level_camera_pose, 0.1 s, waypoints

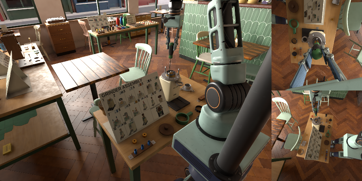R 216 318 946, 2 100 2, -82 0 57, 32. Base. Camera 734, -2 57 82, 100 3 0
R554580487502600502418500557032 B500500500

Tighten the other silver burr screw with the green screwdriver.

R554579487502600502417500556000 B500499500
